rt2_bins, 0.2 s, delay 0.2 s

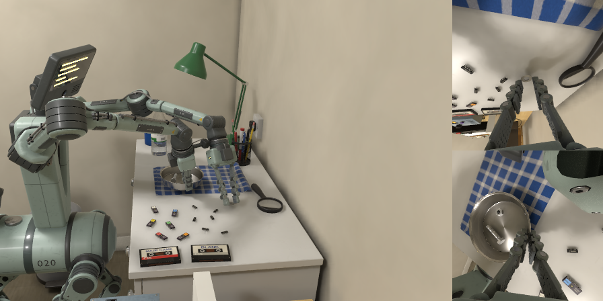R 542 -188 41, 15 40 -91, 24 -90 -36, 4. L 667 -288 36, 17 -47 -87, 94 34 0, 23. Camera 417 -1418 641, 18 91 -36, 98 -18 5

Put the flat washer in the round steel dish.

0 128 128 128 128 128 128 255 127 132 137 128 128 128 213
